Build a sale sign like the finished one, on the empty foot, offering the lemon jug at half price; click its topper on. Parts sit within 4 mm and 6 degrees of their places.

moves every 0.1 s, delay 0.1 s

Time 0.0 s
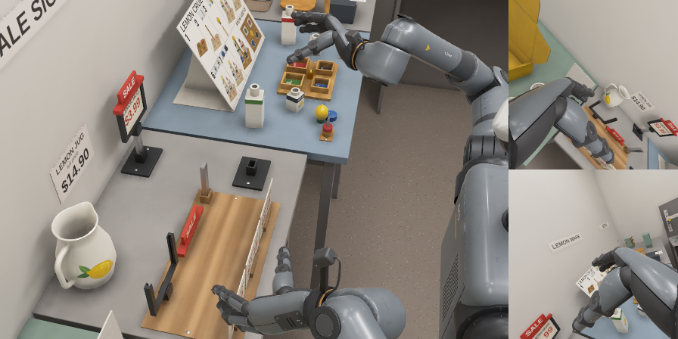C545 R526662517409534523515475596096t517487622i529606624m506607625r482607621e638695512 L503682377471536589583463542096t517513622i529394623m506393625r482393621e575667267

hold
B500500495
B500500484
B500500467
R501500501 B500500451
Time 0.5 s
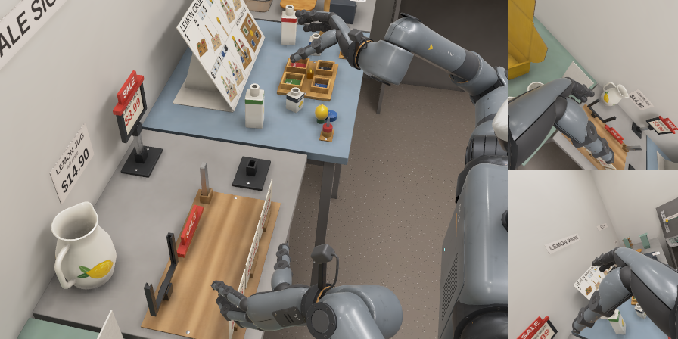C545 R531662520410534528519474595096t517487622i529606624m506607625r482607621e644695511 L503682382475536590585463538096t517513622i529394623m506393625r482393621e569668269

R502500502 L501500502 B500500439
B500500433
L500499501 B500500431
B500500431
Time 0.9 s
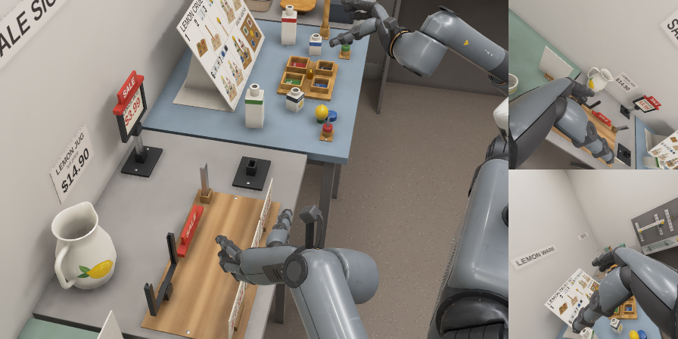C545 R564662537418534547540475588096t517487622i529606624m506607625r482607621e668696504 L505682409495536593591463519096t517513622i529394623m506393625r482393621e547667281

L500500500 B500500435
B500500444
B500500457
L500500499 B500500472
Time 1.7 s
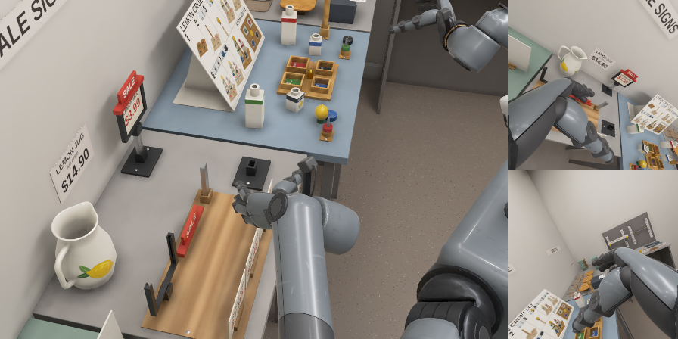C545 R590662544427534560554475580096t517487622i529606623m506607625r482607621e690695492 L511682427511536593593463503096t517513622i529394623m506393625r482393621e528667297

hold
hold
hold
R497501499496497502500t500501501i500499501m500498500r500498500
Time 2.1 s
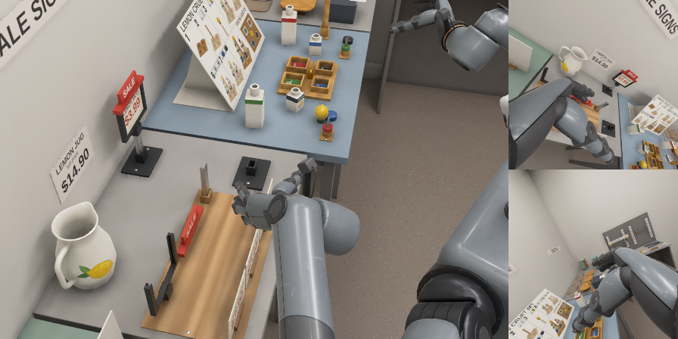C545 R590662544427534560554475580096t517487622i529606623m506607625r482607621e690695493 L511682427511536593593463503096t517513622i529394623m506393625r482393621e529668297

R493502498492493505500t500507502i499493501m500493500r501493500
R488504498487488509500t500511501i499489501m500488500r501488500
R485505497482484512500t500514501i499486500m500488500r501488500
R481507496477481516500t500512500i499488500m500488500r501488500
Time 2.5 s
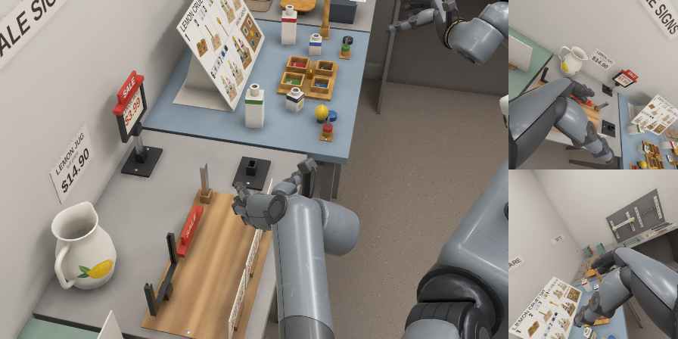C545 R585664542415534540541497591080t517499624i528594625m506596625r483595621e688700493 L511682427511536593593463503096t517513622i529394623m506393625r482393621e529668297

R477509495474479519500t500512500i499488500m500488500r501488500
R476510495472479521500t500513500i499487500m500488500r501488500
R475511494471480521500t500513500i499488500m500488500r501488500
R475512494471481521500t500511500i499489500m500488500r501488500
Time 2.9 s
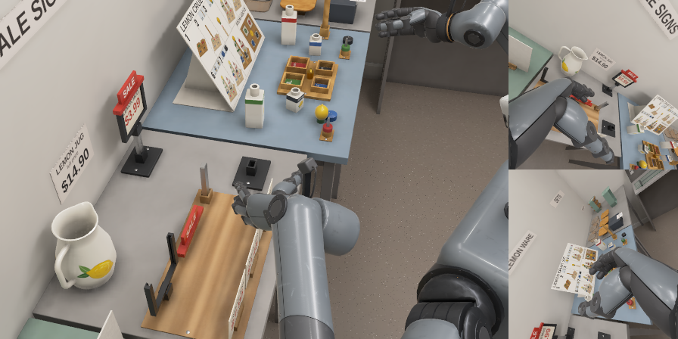C545 R574667538401514500506544590049t517514624i526578625m506581625r484580621e682710494 L511682427511536593593463503096t517513622i529394623m506393625r482393621e528668297

R475513493471482522500t500508500i500495500m500495500r500495500
R474514492470483522500t500502500i500497500m500495500r500495500
R473514492469484521500t500502500m500497500
R473514492468485520500t500502500i500497500m500498500e465537492
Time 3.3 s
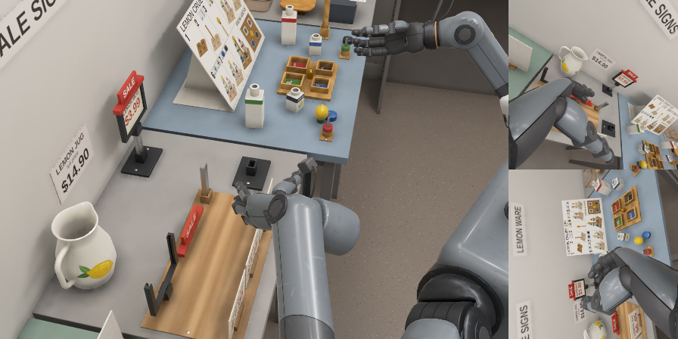C545 R561673534408471475462576552035t517521624i526572625m506572625r485572621e671724493 L511682427511536593593463503096t517513622i529394623m506393625r482393621e528668297

R473515491468486520500t501512498i499492499m500496499e463538487
R473515489467487519500t500502500i500499500m500499500e463535483
R474514489466488518500t499498500i500502500e464532480
R474513489466489516500e465529477
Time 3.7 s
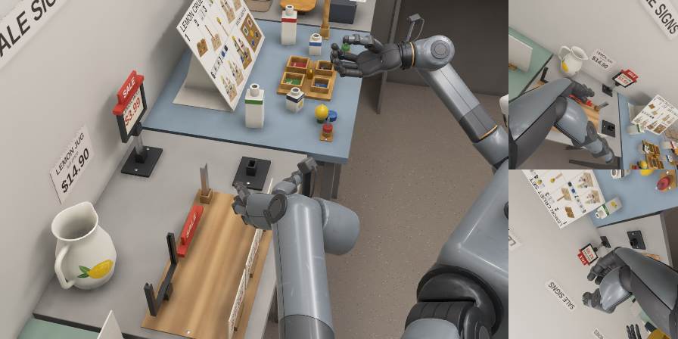C545 R552677531423439481437577508029t517525623i526569624m506571624r485571621e655740486 L511682427511536593593463503096t517513622i529394623m506393625r482393621e528668297

R474513488465489516500
R474513487465489515500t500499500
R474513487465489514500
R475513487463490512500
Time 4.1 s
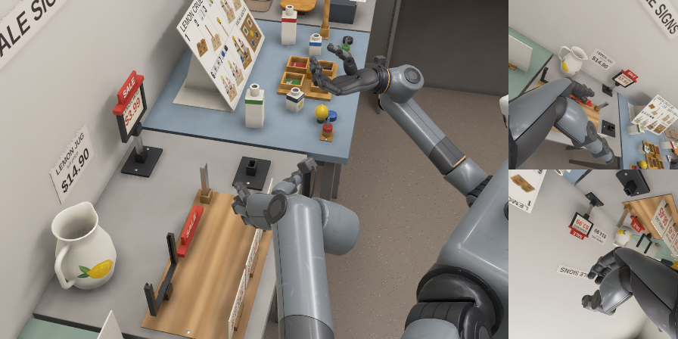C545 R541682526441420509424551459032t517522623i526571625m506571625r485571621e640750474 L511682427511536593593463503096t517513622i529394623m506393625r482393621e528668297

R476512487463490511500e479512470
R477511487463490510500e491507480
R477511488462490508500e500504488
R477511488462490506500e502503492
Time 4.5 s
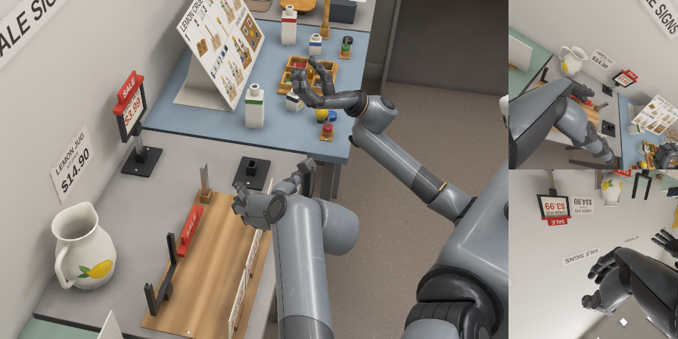C545 R529688522448431551430500429032t517522623i526571625m506571625r485571621e635754464 L511682427511536593593463503096t517513622i529394623m506393625r482393621e528668297

R477512488462490505500e497503490
R477511489462490504500e491504485
R478510489461490503500
R479509489461490501500
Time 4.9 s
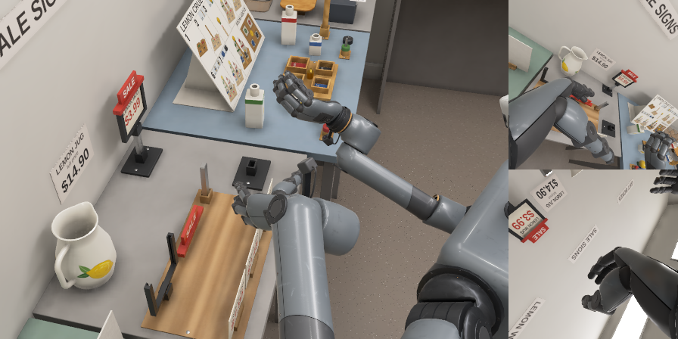C545 R520694518443461572441459431032t517522623i526571625m506571625r485571621e631755458 L511682427511536593593463503096t517513622i529394623m506393625r482393621e528668297

R478510490461490499500
R478510491461489498500
R479511493462489497500
R480511494462490495500
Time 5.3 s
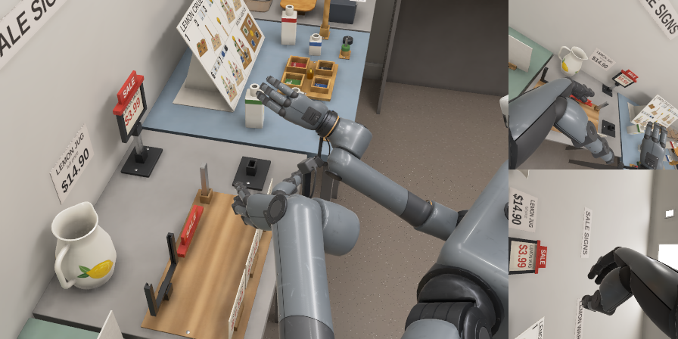C545 R508701514429513569449423462032t517522623i526571625m506571625r485571621e626754457 L511682427511536593593463503096t517513622i529394623m506393625r482393621e528668297

R479511493462490494500e490492522
R478511493462489492500e493487534
R478513496462489491500e491484536
R479514496463489490500e487482531
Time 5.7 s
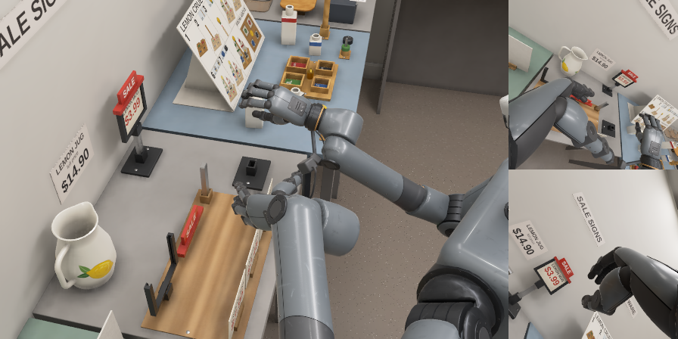C545 R498708511425554537442419500032t517522623i526571625m506571625r485571621e621749470 L511682427511536593593463503096t517513622i529394623m506393625r482393621e528668297

R478514496463488489500e483481527
R477515496463488487500
R477516496464488486500
R477516498465488486500
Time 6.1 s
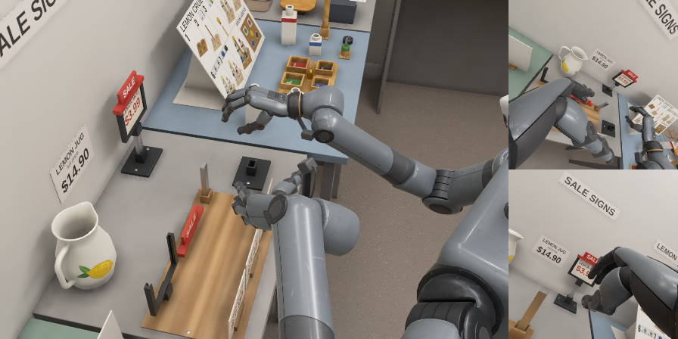C545 R490715507433574493427437527032t517522623i526571625m506571625r485571621e613740481 L511682427511536593593463503096t517513622i529394623m506393625r482393621e528668297

R477517498465488485500
R477519498465488484500
R477519497466488485500
R479517497471489487500
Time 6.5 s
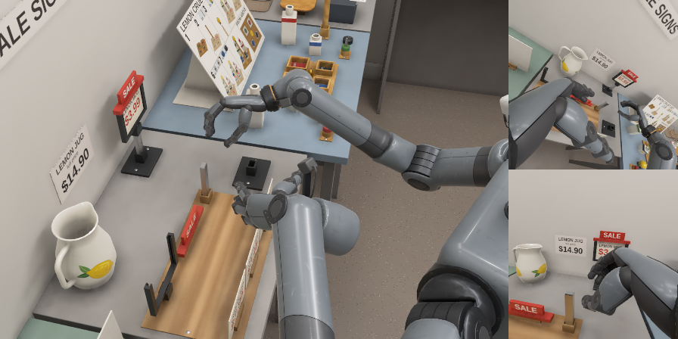C545 R479723504460568438409478535032t517522623i526571625m506571625r485571621e599726486 L511682427511536593593463503096t517513622i529394623m506393625r482393621e528668297

R483514497477490489500
R489510498484494492500
R493506499490497495500
R497504500
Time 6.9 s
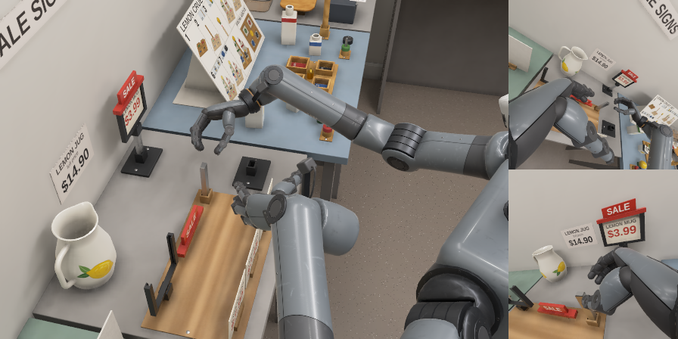C545 R475727503472556422405494530032t517522623i526571625m506571625r485571621e587713486 L511682427511536593593463503096t517513622i529394623m506393625r482393621e528668297

hold
R500500501500500500500
hold
R500500500
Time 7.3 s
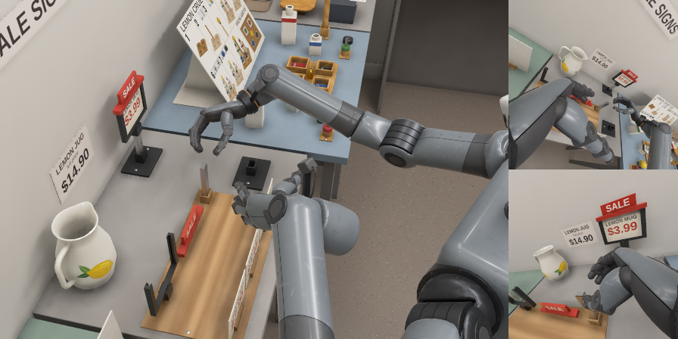C545 R475727503473555421405495530032t517522623i526571625m506571625r485571621e587712486 L511682427511536593593463503096t517513622i529394623m506393625r482393621e528668297

R500501499
R500505496
R499509492500501500500t500503500i500498500m500497500r500497500
R497516486t500504500m500499500r500496500
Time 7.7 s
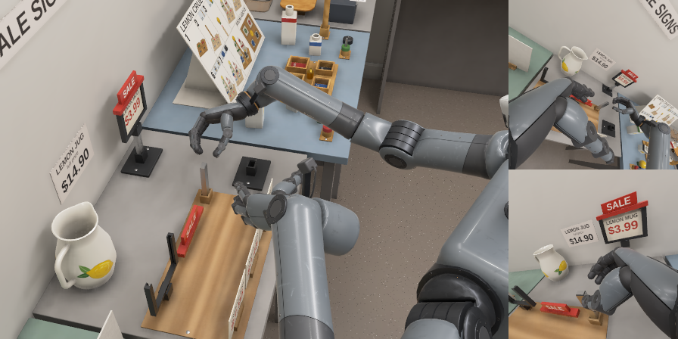C545 R475730500472555421405495531030t517524623i526570625m506569625r485570621e587714485 L511682427511536593593463503096t517513622i529394623m506393625r482393621e528668297

R496521482500501500500t501515497i499492499m500496499e507515496
R497519485t500503500i500497500m500497500e507512498
R498513491t501510498i500494499m500496499
R499507495t500495501i500502500m500499500
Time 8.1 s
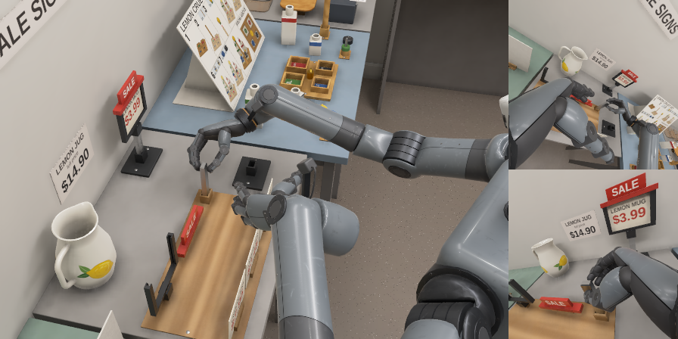C545 R473737495471555422405495531015t517533622i525564624m506566624r486567621e589719484 L511682427511536593593463503096t517513622i529394623m506393625r482393621e528668297

hold
Ri500503501m500501501
R500499500t500500501i500499501m500498501r500497500
Rt500504500i500497500m500496500r500495500
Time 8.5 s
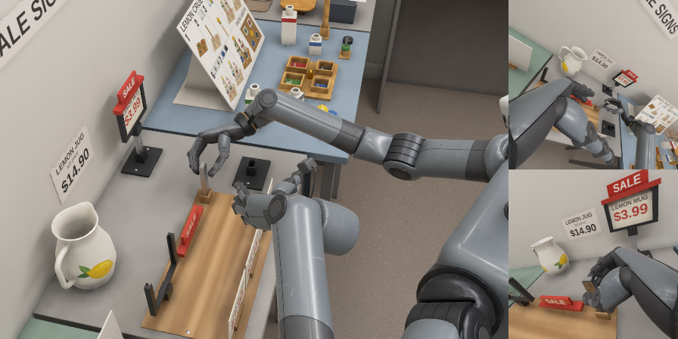C545 R473737495471555422405495531022t517528623i525566625m506566625r486567621e589719483 L511682427511536593593463503096t517513622i529394623m506393625r482393621e528668297

Rt500504500i500495500m500495500r500495500
Rt500504500i499495500m500495500r500494500
Rt500503500i500495500m500495500r500494500
Rt500503500i499495500m500495500r501494500
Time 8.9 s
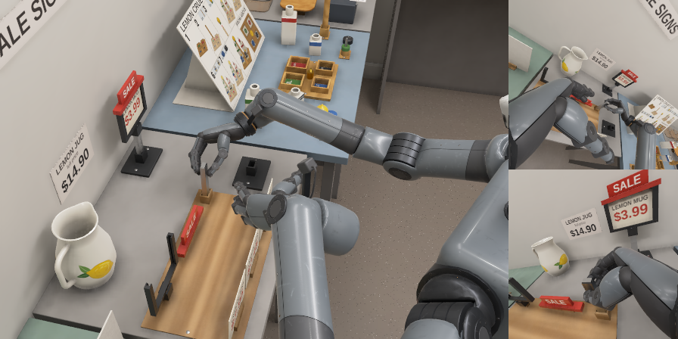C545 R473737495471555422405495531011t517532623i525561625m506560625r486559621e589719483 L511682427511536593593463503096t517513622i529394623m506393625r482393621e528668297

Rt500504500i499495500m500494500r501494500
Rt499500500i500498500m500499500r500495500
Rt501514495i499493497m500496497
Rt503528488i499486493m500493495
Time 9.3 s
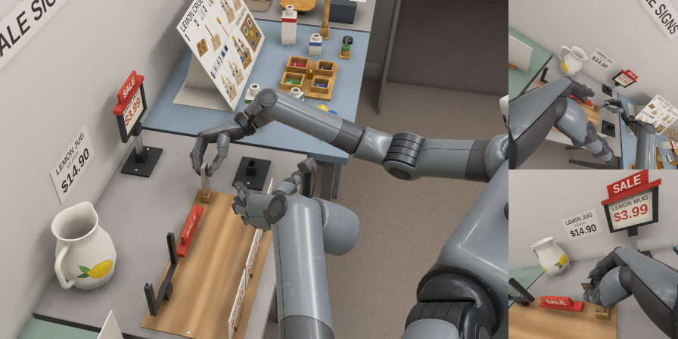C545 R473737495471555422405495531008t517533624i524558625m506558625r487553621e589719483 L511682427511536593593463503096t517513622i529394623m506393625r482393621e528668297

Rt505537481i498480490m500489494
Rt505534483r500496498
Rm500487494r501493497
hold
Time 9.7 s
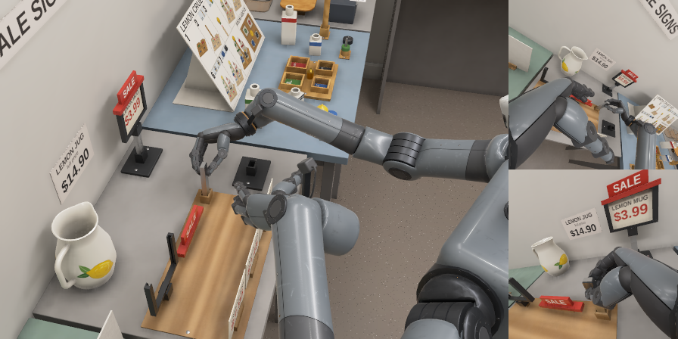C545 R473737495471555422405495531006t516536623i524558624m506558625r487553622e589719483 L511682427511536593593463503096t517513622i529394623m506393625r482393621e528668297

hold
R500494500
R501487500
R501478500
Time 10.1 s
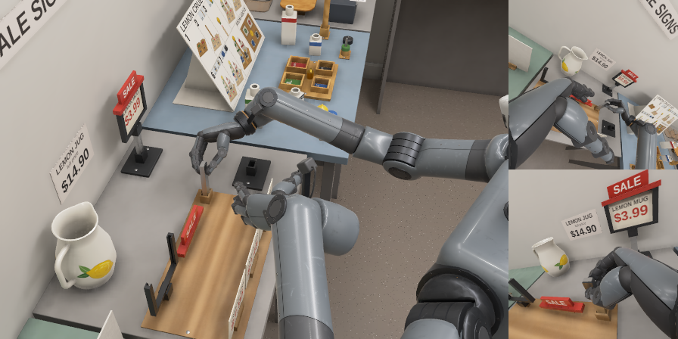C545 R473735495471555422405495531006t517536623i524558624m506558625r487553622e589719484 L511682427511536593593463503096t517513622i529394623m506393625r482393621e528668297

R501471501
R506464505
R514465511t506533483m500488494r500496498
R525481520
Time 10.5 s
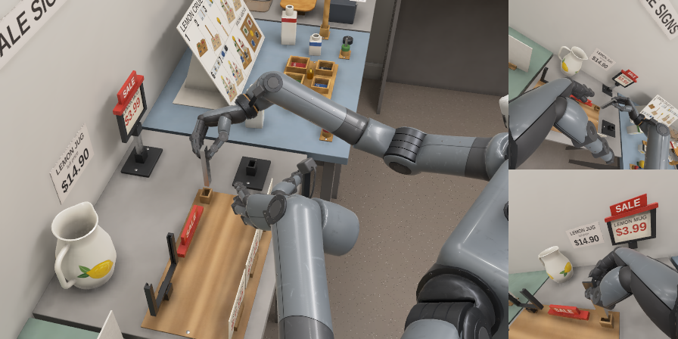C545 R476720497471555422405495531006t517536623i524558624m506558625r487553622e591717487 L511682427511536593593463503096t517513622i529394623m506393625r482393621e528668297

R533500526
R538509530
R537510530
R534509527r500495497
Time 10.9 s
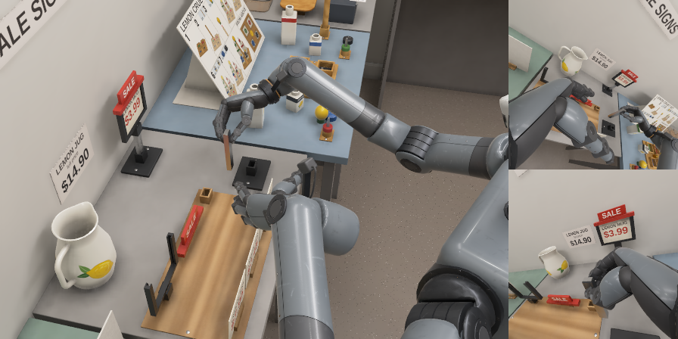C545 R494723511471555422405495532006t517536623i524558624m506558625r487553621e601722492 L511682427511536593593463503096t517513622i529394623m506393625r482393621e528668297

R530507523
R522506517
R513504510i498479490r500494497
hold
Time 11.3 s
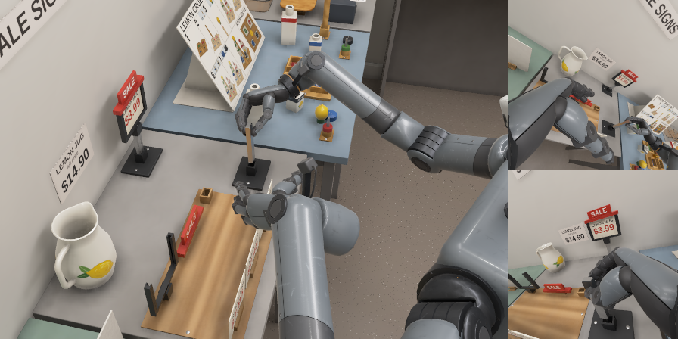C545 R502725517471555422405495531006t517536623i524558624m506557624r487552621e607724495 L511682427511536593593463503096t517513622i529394623m506393625r482393621e528668297

R501500501
hold
hold
R500501500500499502500
R500504500500499503500
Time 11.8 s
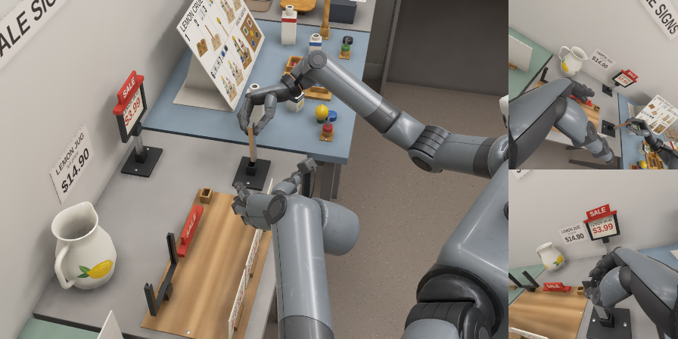C545 R502725517471555422405495531006t517536623i524558624m506557624r487552621e607724495 L511682427511536593593463503096t517513622i529394623m506393625r482393621e528668297

R500505499500499503500
R500505499500498503500
R500506500
R500508500500500501500
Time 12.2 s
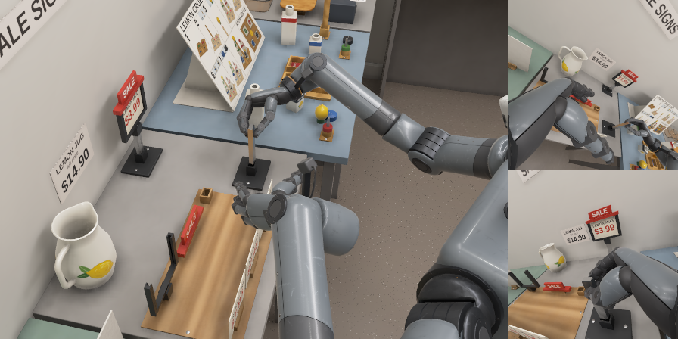C545 R502727517471554421405490529006t517536623i524558624m506557624r487552621e607725494 L511682427511536593593463503096t517513622i529394623m506393625r482393621e528668297

R500513500
R500517500
R500515499
R500512499
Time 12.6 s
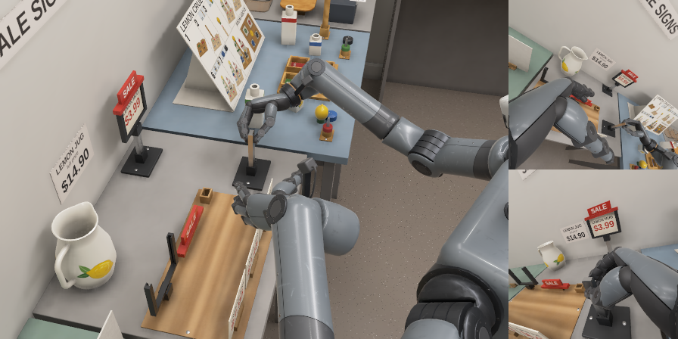C545 R502734517470554421405490529006t517536623i524558624m506557624r487552621e607726493 L511682427511536593593463503096t517513622i529394623m506393625r482393621e528668297

hold
R500502500
hold
hold
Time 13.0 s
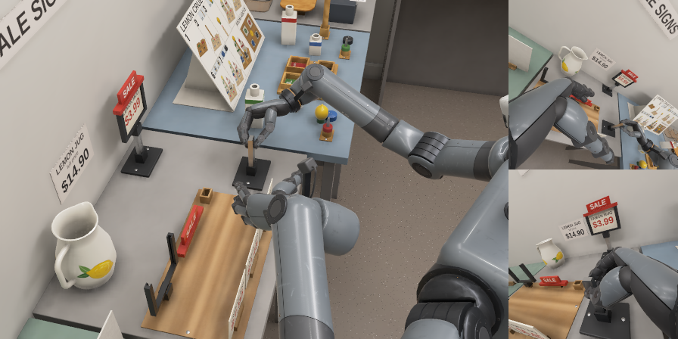C545 R502736517470554421405490529006t518536623i525558624m506557625r487552621e607727492 L511682427511536593593463503096t517513622i529394623m506393625r482393621e528668297

Rt502518494i499489496m500494498r500497499
R500501500t499500500i500499500m500499500r500501500
Rt500499500i500501500m500501500
R500500500t500499500i500501500m500502500r500502500
Rt500499499i500502499m500502499r500503500
Rt500498500i500502500m500503500r500503500
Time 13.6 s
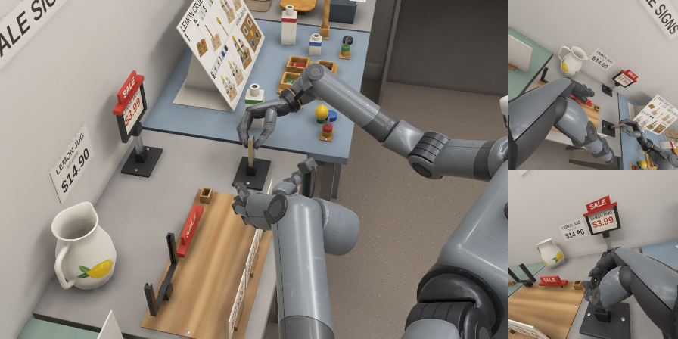C545 R502736517470554421405490529011t518533623i525561624m506560624r487554621e607727492 L511682427511536593593463503096t517513622i529394623m506393625r482393621e528668297

Rt500492500i501509500m500508500r499513500
Rt500490500i501510500m500511500
Rt499492501m500508500r499511500
Rr499507500
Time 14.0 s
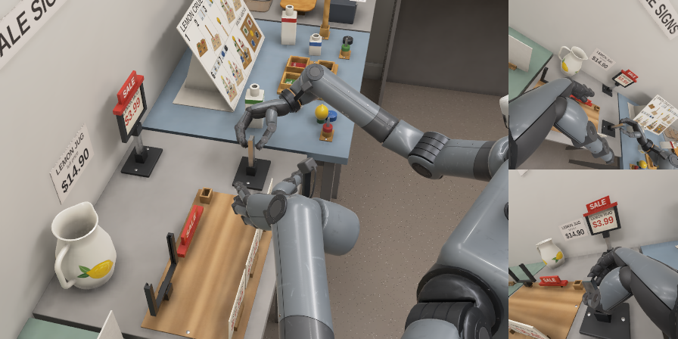C545 R502736517470554421405490529030t517524623i526570624m506570624r486567621e607727492 L511682427511536593593463503096t517513622i529394623m506393625r482393621e528668297

R500498500
R501493500
R501486501
R501475502
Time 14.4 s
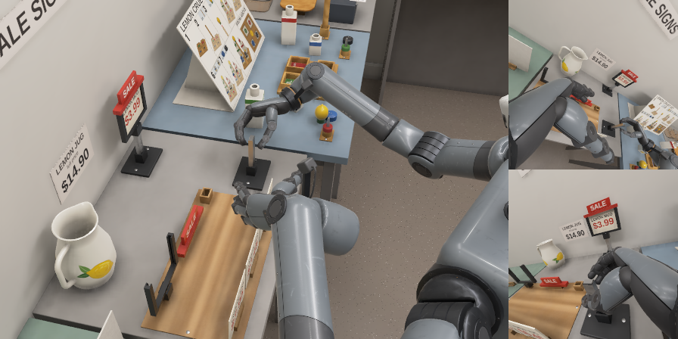C545 R502733517470554421405490529032t517522624i526571624m506571625r485571621e607726493 L511682427511536593593463503096t517513622i529394623m506393625r482393621e528668297

R499466501
R495462494
R490468485499500500500
R483484471
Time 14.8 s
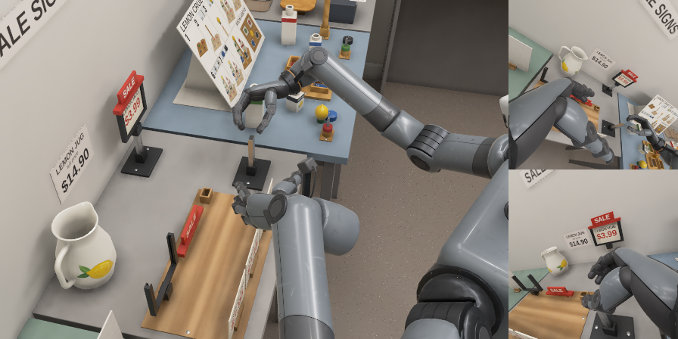C545 R500718515470553421405490529032t517522624i526571624m506571625r485571621e606723494 L511682427511536593593463503096t517513622i529394623m506393625r482393621e528668297

R478499460499500499500
R476506457
R475506458499501500500
R475505457498501500500
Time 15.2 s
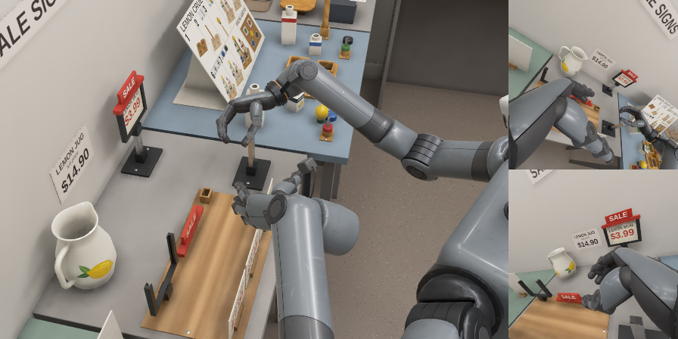C545 R488719494470552420405491530032t517522624i526571624m506571625r485571621e602727488 L511682427511536593593463503096t517513622i529394623m506393625r482393621e528668297

R476505458
R476506458499500499500e489503487
R476506458e490500490
R476506458499501499500e491497494
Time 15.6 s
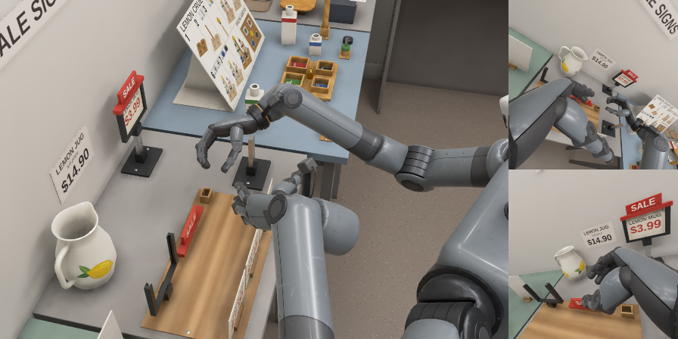C545 R477722475471551419405493530032t517522624i526571624m506571625r485571621e597728482 L511682427511536593593463503096t517513622i529394623m506393625r482393621e528668297

R476505457e491494498
R477506458499501499500e490492498
R477506459e488489499
R479505463499500500500e488486501
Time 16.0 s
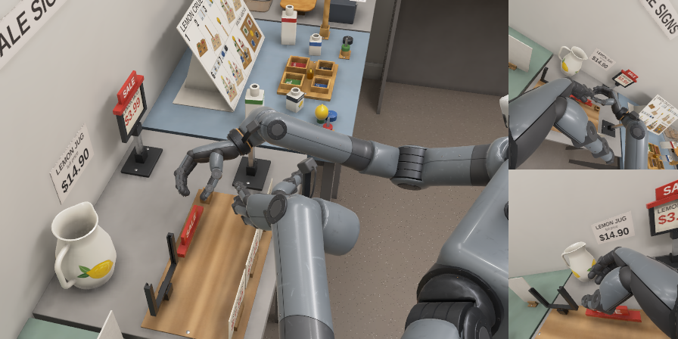C545 R468724459471551419405495531032t517522624i526571624m506571625r485571621e592725481 L511682427511536593593463503096t517513622i529394623m506393625r482393621e528668297

R483505470e489486501
R489503481499501500500e493490500
R494501489e496494500
R498500495
